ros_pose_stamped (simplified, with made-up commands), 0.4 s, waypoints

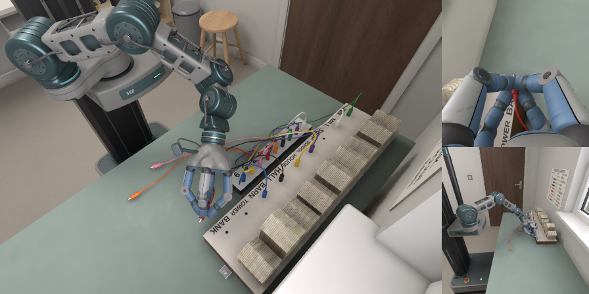R 624 -136 826, 45 -72 -52, -32 41 -85, 6, tips 0 -10 154, 9 0 152, 0 15 156, -16 0 156. Camera 841 -270 1404, -43 41 -80, 74 68 -5
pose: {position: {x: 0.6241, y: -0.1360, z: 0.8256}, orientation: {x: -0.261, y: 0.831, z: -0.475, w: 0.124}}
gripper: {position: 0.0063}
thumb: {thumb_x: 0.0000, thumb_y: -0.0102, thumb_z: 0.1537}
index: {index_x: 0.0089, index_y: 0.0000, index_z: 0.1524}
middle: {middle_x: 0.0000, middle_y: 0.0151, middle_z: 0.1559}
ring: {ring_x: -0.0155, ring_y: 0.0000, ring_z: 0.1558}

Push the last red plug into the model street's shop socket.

pose: {position: {x: 0.6165, y: -0.1348, z: 0.8365}, orientation: {x: -0.255, y: 0.844, z: -0.457, w: 0.116}}
gripper: {position: 0.0000}
thumb: {thumb_x: 0.0000, thumb_y: 0.0036, thumb_z: 0.1448}
index: {index_x: -0.0120, index_y: 0.0000, index_z: 0.1382}
middle: {middle_x: 0.0000, middle_y: -0.0149, middle_z: 0.1361}
ring: {ring_x: 0.0130, ring_y: 0.0000, ring_z: 0.1370}
